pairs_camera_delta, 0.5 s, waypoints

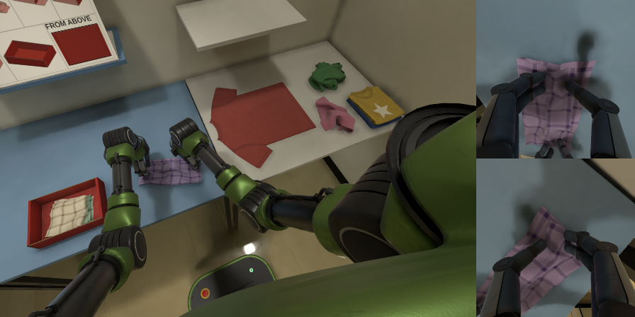R -192 21 939, 16 60 79, 79 41 -47, 25, tips 0 -22 145, 12 21 146, -12 20 146. L -374 40 927, 1 67 74, -6 -74 67, 29, tips 0 23 145, 12 -23 146, -12 -23 146. Base. Camera 842, 0 -50 -86

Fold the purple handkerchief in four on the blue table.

R: position x=+11 y=-2 z=+3 rotation rx=+0.5 ry=+0.1 rz=+0.1 grip=+5 thumb thumb_x=+0 thumb_y=-5 thumb_z=+2 index index_x=+0 index_y=+0 index_z=+0 middle middle_x=+0 middle_y=+0 middle_z=+0 | L: position x=-12 y=+3 z=+1 rotation rx=-0.5 ry=-0.1 rz=+0.0 grip=+7 thumb thumb_x=+0 thumb_y=+6 thumb_z=+2 index index_x=+0 index_y=+1 index_z=-1 middle middle_x=+0 middle_y=+0 middle_z=+0 | base forward=+0 left=+0 turn_left=+0.0
